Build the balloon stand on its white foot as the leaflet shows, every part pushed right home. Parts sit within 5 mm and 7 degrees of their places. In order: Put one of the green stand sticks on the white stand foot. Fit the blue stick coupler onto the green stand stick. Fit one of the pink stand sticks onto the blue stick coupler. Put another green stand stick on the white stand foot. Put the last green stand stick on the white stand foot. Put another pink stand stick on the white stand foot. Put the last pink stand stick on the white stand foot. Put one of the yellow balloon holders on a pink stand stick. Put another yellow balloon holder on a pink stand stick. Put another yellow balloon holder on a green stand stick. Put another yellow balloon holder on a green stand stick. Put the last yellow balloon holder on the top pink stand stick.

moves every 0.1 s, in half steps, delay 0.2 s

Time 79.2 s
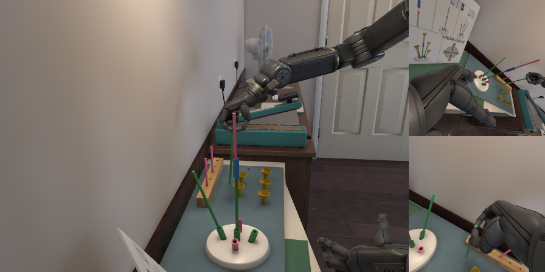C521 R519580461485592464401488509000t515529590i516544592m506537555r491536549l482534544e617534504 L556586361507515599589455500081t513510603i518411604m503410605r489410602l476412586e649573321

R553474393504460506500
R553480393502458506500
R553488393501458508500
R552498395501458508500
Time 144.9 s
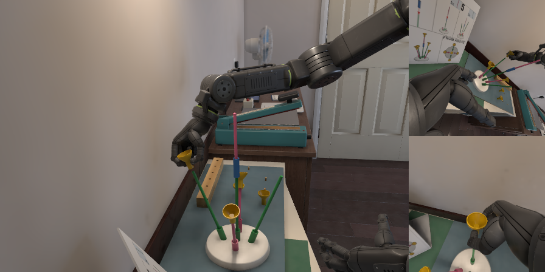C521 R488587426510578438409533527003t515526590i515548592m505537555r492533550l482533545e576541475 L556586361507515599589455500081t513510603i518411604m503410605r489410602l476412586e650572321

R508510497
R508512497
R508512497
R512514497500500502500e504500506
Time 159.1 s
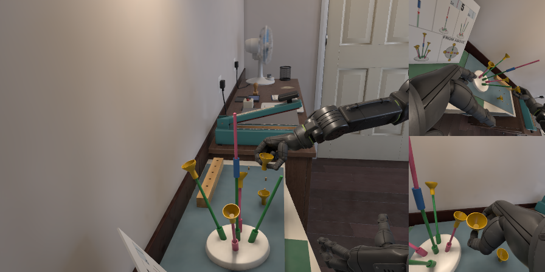C521 R535597444447575461427484567004t515526590i516547592m505538554r491535549l482534544e646563472 L556586361507515599589455500081t513510603i518411604m503410605r489410602l476412586e649573321

R526434398503494516500
R524442400503494516500e519518434
R521466416505496518500e516512447
R515492437505498518500e509506467
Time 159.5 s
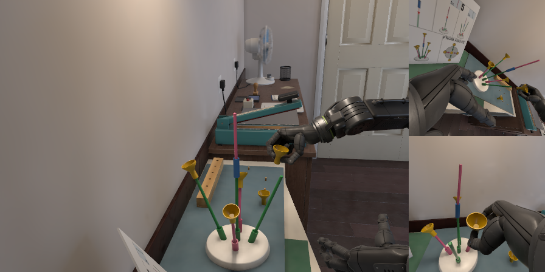C521 R540584424442571460427475563004t515526590i516547592m505538554r491535549l482534544e650567459 L556586361507515599589455500081t513510603i518411604m503410605r489410602l476412586e649572321

R505516465503498514500e499504492
R497526486e492502503
R494522499
hold
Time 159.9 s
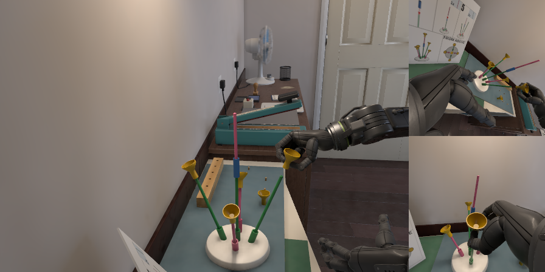C521 R541584416437567462428467562004t515526590i516547592m505538554r491535549l482534544e651568456 L556586360507515599589455500081t513510603i518411604m503410605r489410602l476412586e649573321

hold
hold
R500504502
R498508504
R496510504
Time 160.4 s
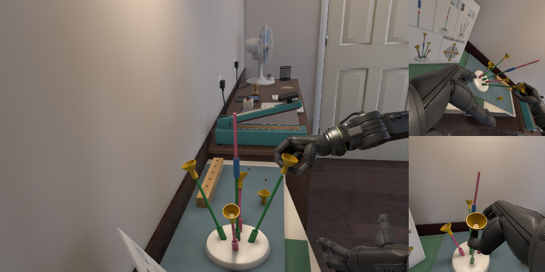C521 R540586416437567461428467561004t515526590i516547592m505538554r491535549l482534544e650568456 L556586360507515599589455500081t513510603i518411604m503410605r489410602l476412586e649572321

R498510504
R498512502
R498514502
R494514500
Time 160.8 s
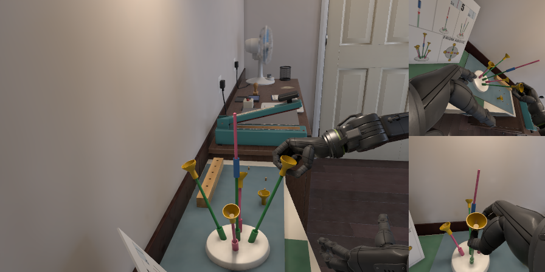C521 R539588416437567461428467561004t515526590i516547592m505538554r491535549l482534544e650568456 L556586360507515599589455500081t513510603i518411604m503410605r489410602l476412586e649572321

R490516503502500498500
R486514503500500496500
R486512503500500494500
R492508503
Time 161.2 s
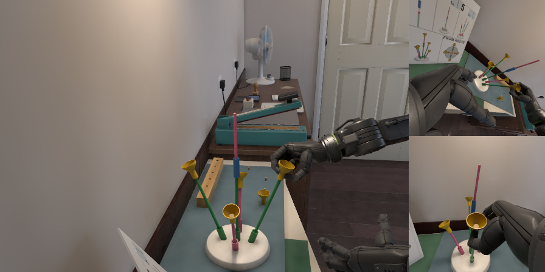C521 R538591417437568462428468561004t515526590i516547592m505538554r491535549l482534544e648569455 L556586360507515599589455500081t513510603i518411604m503410605r489410602l476412586e649572321

hold
hold
R500500500
hold
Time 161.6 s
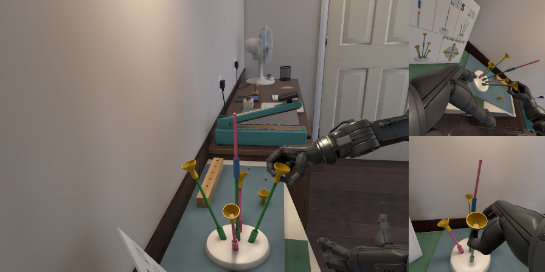C521 R536592417439569461427470561004t515526590i516547592m505538554r491535549l482534544e647569455 L556586360507515599589455500081t513510603i518411604m503410605r489410602l476412586e649572321

hold
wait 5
Rt499505498r500501499
hold
hold
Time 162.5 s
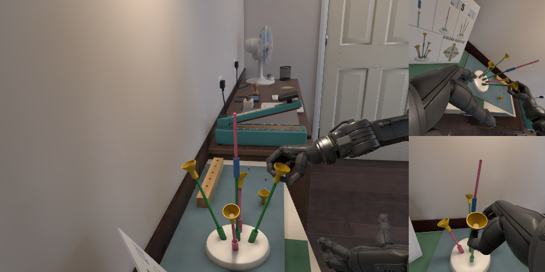C521 R536592417439569461427470561004t515526590i516547591m505538554r491535549l482534544e647569455 L556586360507515599589455500081t513510603i518411604m503410605r489410602l476412586e649572321

hold
hold
hold
hold
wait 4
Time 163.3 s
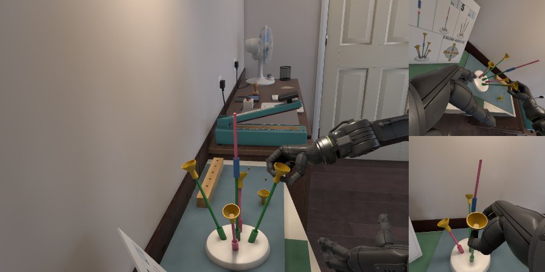C521 R536592417439569461427470561004t515526590i516547592m505538554r492536548l482534544e647569455 L556586360507515599589455500081t513510603i518411604m503410605r489410602l476412586e649572321

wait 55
Rt499503499i500497499
Rt500501500i500499500
Rt500499500i500501500
Rt500498500i500501500
Rt500498500i500502500
Rt500497500i500503500
Rt499494500i499508499m500500502r500500501l500500501
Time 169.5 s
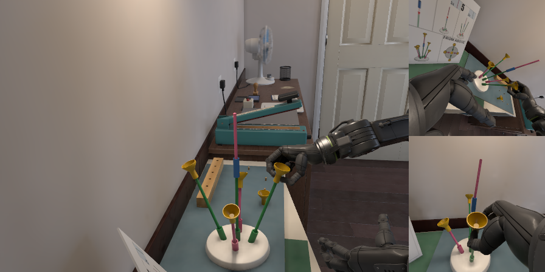C521 R536592417439569461427470561006t515524590i515549592m505538554r492536548l482534544e647569455 L556586360507515599589455500081t513510603i518411604m503410605r489410602l476412586e649572321

Rt499491501i499512500m500499504r500499504l500499503
Rt499494500m500499506r500499503
Rt500498500i499506500
Rm500500504r500500502l500500501
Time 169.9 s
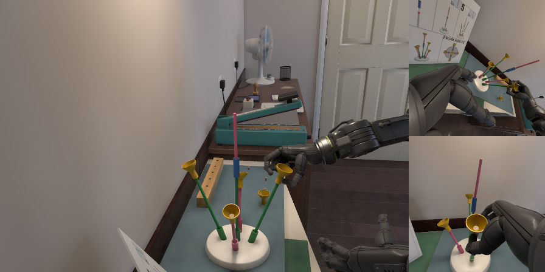C521 R536592417439569461427470561018t514517591i514558592m505537557r492535550l482534546e647569455 L556586360507515599589455500081t513510603i518411604m503410605r489410602l476412586e649572321

Rt500501500l500500501
R504498504l500500501
R517490513r500500502l500500501
R530482526l500500501
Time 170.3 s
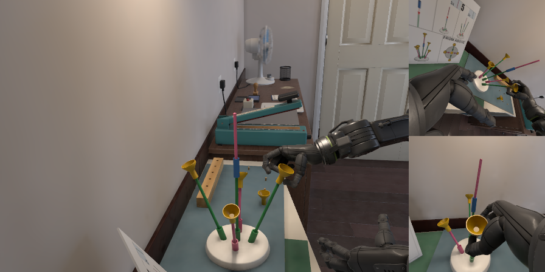C521 R536592417439569461427470561020t514517591i514562591m505537562r492535553l482533547e647569455 L556586360507515599589455500081t513510603i518411604m503410605r489410602l476412586e649572321

R541480539500502498500l500500501
R548484550498502496500r500500501l501500501e542470547
R553496564495506492500e546462550
R554512576495510488500l501500501e550456552
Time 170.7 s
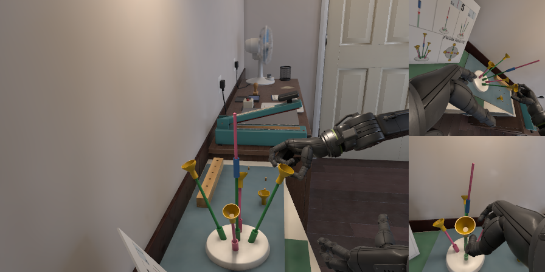C521 R543589423439569461427471562020t514517591i514562591m505537562r492534554l482533549e653565461 L556586360507515599589455500081t513510603i518411604m503410605r489410602l476412586e649572321

R551528586495512484500r500499501
R546540593495512484500
R534552594495514484500
R524562592493514485500
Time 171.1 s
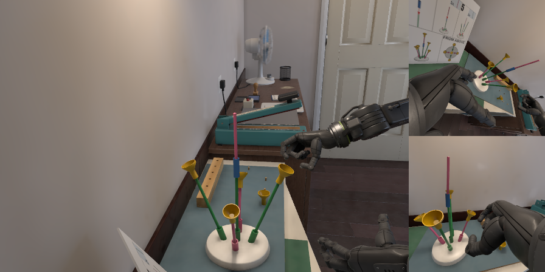C521 R551592436442572462429478567020t514517591i514562591m505537562r492534555l482533550e660559468 L556586361507515599589455500081t513510603i518411604m503410605r489410602l476412586e649572321

R509570588495514484500e494486531
R499578584495514484500
R488582579495512486500
R482586574495512486500
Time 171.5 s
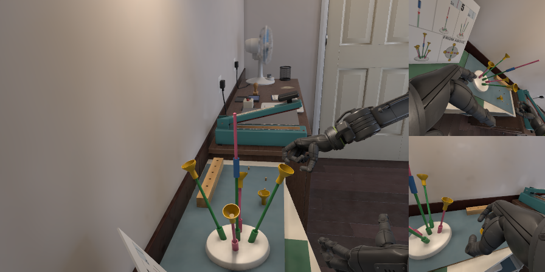C521 R555604452447576463433488573020t514517591i514562591m505537562r492534556l482533550e663554474 L556586361507515599589455500081t513510603i518411604m503410605r489410602l476412586e649572321

R476586568497510488500
R471586565497510488500
R471580557497508490500e442522503
R472570548499508492500e444520501
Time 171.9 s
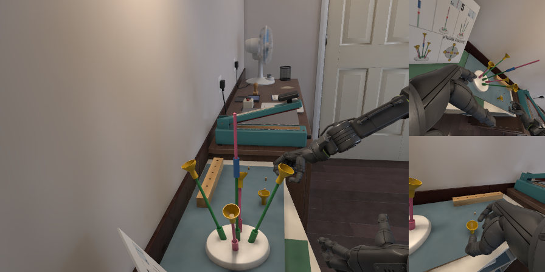C521 R551620466450579464437496578020t514517591i514562591m505537562r492534556l482533550e656556477 L556586361507515599589455500081t513510603i518411604m503410605r489410602l476412586e649573321

R477554536500506494500
R484538523
R493520513
R500506504502502498500
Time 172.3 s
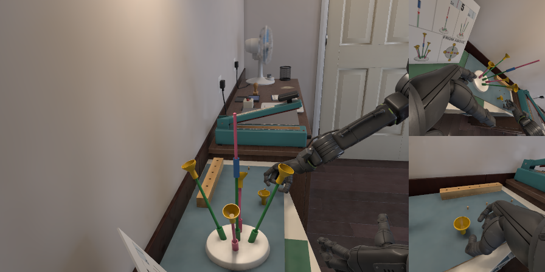C521 R546633475452580465440500580020t514517591i514562591m505537562r492534556l482533550e645560477 L556586361507515599589455500081t513510603i518411604m503410605r489410602l476412586e649572321

R502500500
hold
hold
hold
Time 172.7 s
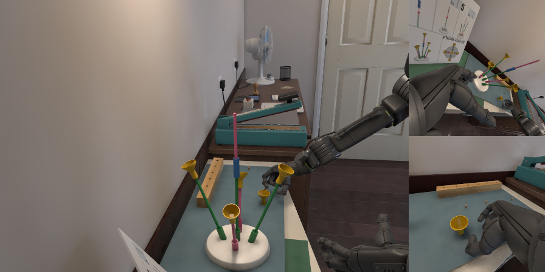C521 R546634475453581466441500581020t514517591i514562591m505537562r492534556l482533550e644561476 L556586361507515599589455500081t513510603i518411604m503410605r489410602l476412586e649572321

R498500498
R489508491
R476516482
R472522476
R472522478
R478518482
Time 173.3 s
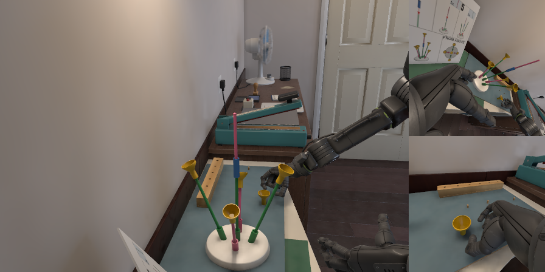C521 R544636474453581466441500581020t514517591i514562591m505537562r492534556l482533550e642562475 L556586361507515599589455500081t513510603i518411604m503410605r489410602l476412586e649572321

R483514485
R491508489
R496502494
hold
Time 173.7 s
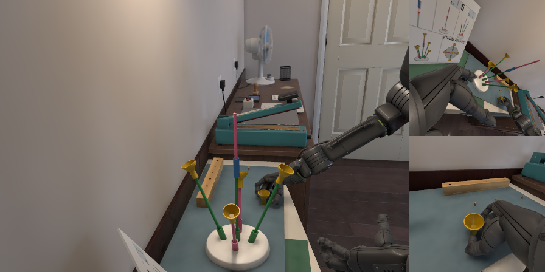C521 R539640471453581466441500581020t514517591i514562591m505537562r492534556l482533550e637566470 L556586361507515599589455500081t513510603i518411604m503410605r489410602l476412586e649572321

R502498500498500500500
hold
hold
Rt500503500i500497500
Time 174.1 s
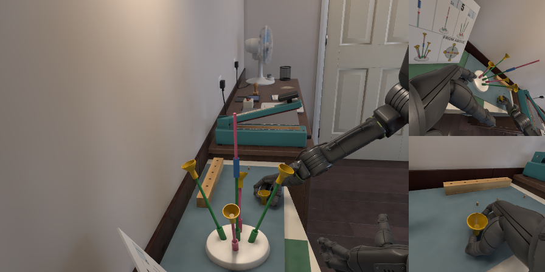C521 R538640470453581465441500581020t514517591i514562591m505537562r492534556l482533550e636566470 L556586361507515599589455500081t513510603i518411604m503410605r489410602l476412586e649572321

Rt500505500i500495500
R502500502
Ri500495500
Rt500502500i500495500
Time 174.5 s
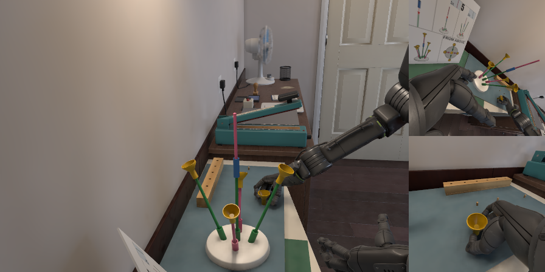C521 R538640470453581465441501581014t514521591i514558592m505537562r492534556l482533550e636566470 L556586361507515599589455500081t513510603i518411604m503410605r489410602l476412586e649572321

R502498500i500495500
Rt501502500i501495500
Rt501503500i501495500
Rt501504500i501495500
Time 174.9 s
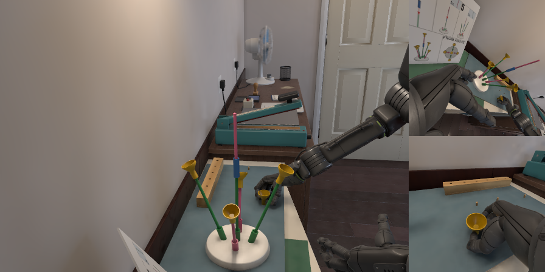C521 R538640470453581465441501581009t514523591i515552592m505537562r492534556l482533550e636566470 L556586361507515599589455500081t513510603i518411604m503410605r489410602l476412586e649572321

Rt500504500i500495500
Rt500502500i500497500
Rt500501498i500498498r500500499
Rt500503497i501496497m500500497r500500497l500500498
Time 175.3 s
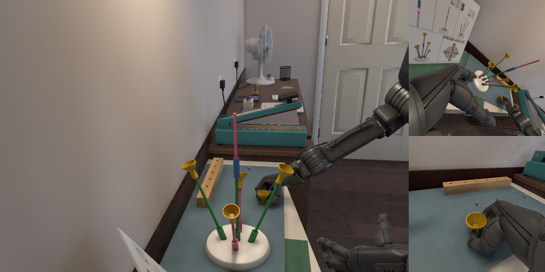C521 R538640470453581465441500581004t515526591i515548592m505537562r492534556l482533550e636566470 L556586361507515599589455500081t513510603i518411604m503410605r489410602l476412586e649572321

hold
Rt500505499i501496499l500500498
Rm500500497r500500498l500500498
Rr500500498
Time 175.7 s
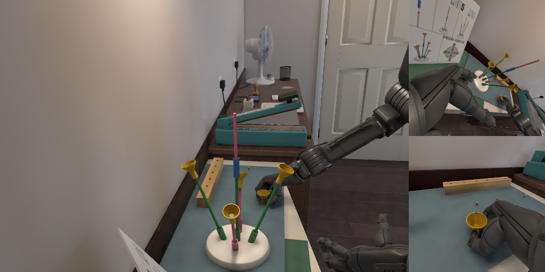C521 R538640470453581465441500581004t515526590i516548591m505537560r492534553l482533548e636566470 L556586361507515599589455500081t513510603i518411604m503410605r489410602l476412586e649572321

Rm500500497r500500498l500500498
hold
Rm500500498r500501498l500501498
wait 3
Rt501504498i500495497m500501499r500501499
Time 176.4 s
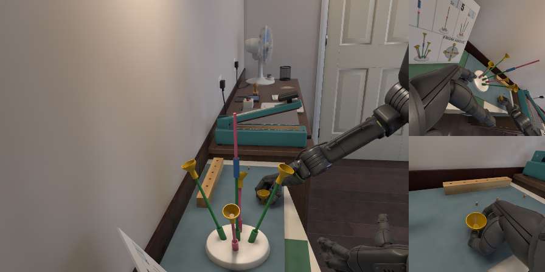C521 R538640470453581465441501581003t514526591i516548592m506537555r492534549l482534544e636566470 L556586361507515599589455500081t513510603i518411604m503410605r489410602l476412586e649572321

hold
hold
hold
hold
R502496500
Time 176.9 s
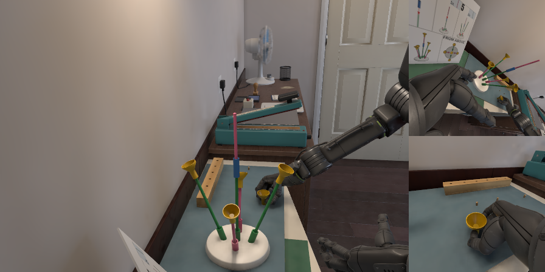C521 R538640470453581465441501581004t515526591i515547592m506538554r492535549l482534544e636566470 L556586361507515599589455500081t513510603i518411604m503410605r489410602l476412586e649572321

R502480500
R502464500
R502454498
R502456498e511482531
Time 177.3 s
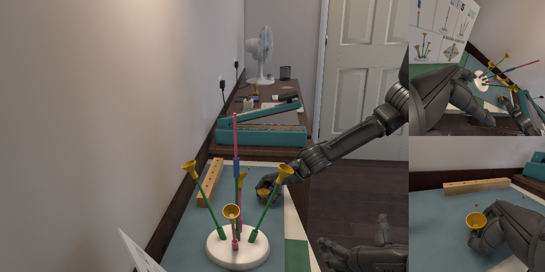C521 R538638470453581465441500581004t515526590i515547592m506538554r492535549l482534544e637565471 L556586361507515599589455500081t513510603i518411604m503410605r489410602l476412586e649572321

R502472500e506486522
R500486500e501492512
hold
hold
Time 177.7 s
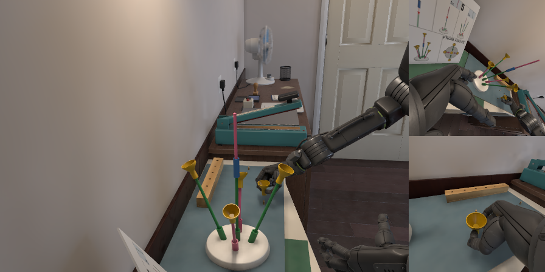C521 R538632470453581465441500581004t515526590i515547592m506538554r492535549l482534544e639562476 L556586361507515599589455500081t513510603i518411604m503410605r489410602l476412586e649573321

hold
R492478495500496502500
R481454490498490502500
R468426483496484502500
R460408475494478502500
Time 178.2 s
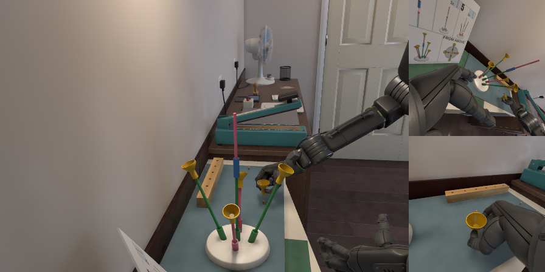C521 R537630470453581464440500580004t515526590i515547592m506538554r492535549l482534544e638561479 L556586361507515599589455500081t513510603i518411604m503410605r489410602l476412586e649572321

R455394470492476503500e454438580
R455388466492474505500e448432579
R457386463492474505500
R457384459492474505500
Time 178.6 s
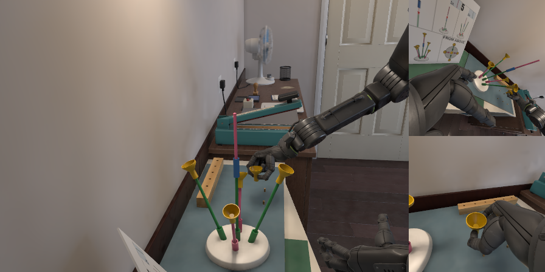C521 R531616466456579457432501573004t515526590i515547591m506538554r492535549l482534544e634554488 L556586361507515599589455500081t513510603i518411604m503410605r489410602l476412586e649572321

R460384457494474502500
R462384453494474504500
R464384451494474504500e439428539
R466384449494476504500e440430531
